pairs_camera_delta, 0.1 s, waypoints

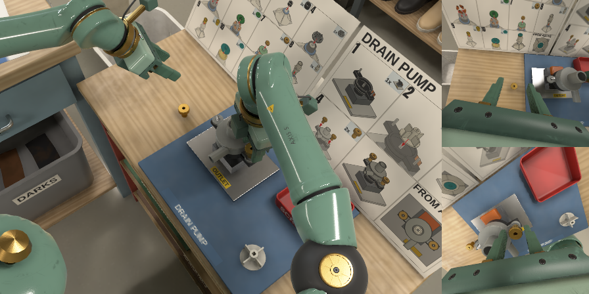R 62 0 795, -2 49 87, 33 83 -45, 36. L -110 -170 845, 52 18 83, 44 78 -45, 49. Base. Camera 831, 2 -50 -87

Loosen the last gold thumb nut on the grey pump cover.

R: position x=+0 y=+0 z=+0 rotation rx=-1.3 ry=+25.3 rz=+45.0 | L: position x=+0 y=+0 z=+0 rotation rx=-0.1 ry=-0.1 rz=-0.5 | base forward=+0 left=+0 turn_left=+0.0
